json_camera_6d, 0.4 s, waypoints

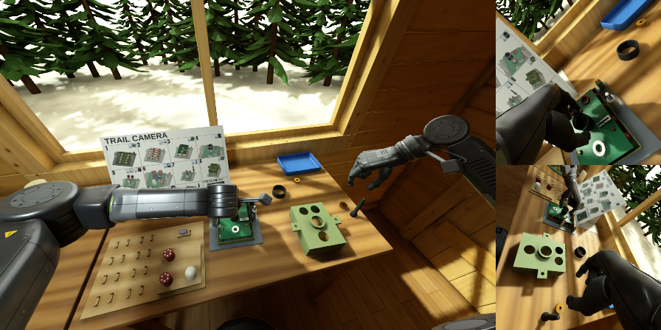R 355 62 536, -1 76 65, -96 -20 21, 23, tips 15 20 125, 15 73 126, 6 44 74, -10 40 66, -21 39 59. L -47 159 583, 0 76 65, 6 65 -76, 24, tips 15 -19 124, 15 -75 126, 7 -43 74, -10 -40 66, -22 -39 60. Base. Camera 565, 1 -76 -65
{"right": {"position": [0.355, 0.062, 0.536], "rotation": [-0.292, 0.619, -0.729, -0.956, -0.200, 0.213], "gripper": 0.023, "thumb": [0.015, 0.020, 0.125], "index": [0.015, 0.073, 0.126], "middle": [0.006, 0.044, 0.074], "ring": [-0.010, 0.040, 0.066], "little": [-0.021, 0.039, 0.059]}, "left": {"position": [-0.047, 0.159, 0.583], "rotation": [0.998, -0.037, 0.042, 0.056, 0.647, -0.760], "gripper": 0.024, "thumb": [0.015, -0.019, 0.124], "index": [0.015, -0.075, 0.126], "middle": [0.007, -0.043, 0.074], "ring": [-0.010, -0.040, 0.066], "little": [-0.022, -0.039, 0.060]}, "base": [0.000, 0.000, 0.000]}

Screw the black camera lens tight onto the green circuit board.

{"right": {"position": [0.355, 0.062, 0.536], "rotation": [-0.292, 0.619, -0.729, -0.956, -0.200, 0.213], "gripper": 0.023, "thumb": [0.015, 0.020, 0.125], "index": [0.015, 0.072, 0.125], "middle": [0.006, 0.044, 0.074], "ring": [-0.010, 0.040, 0.066], "little": [-0.021, 0.039, 0.059]}, "left": {"position": [-0.048, 0.159, 0.584], "rotation": [0.562, -0.530, 0.635, 0.827, 0.368, -0.425], "gripper": 0.025, "thumb": [0.015, -0.020, 0.124], "index": [0.015, -0.074, 0.126], "middle": [0.007, -0.043, 0.074], "ring": [-0.010, -0.040, 0.066], "little": [-0.021, -0.039, 0.059]}, "base": [0.000, 0.000, 0.000]}
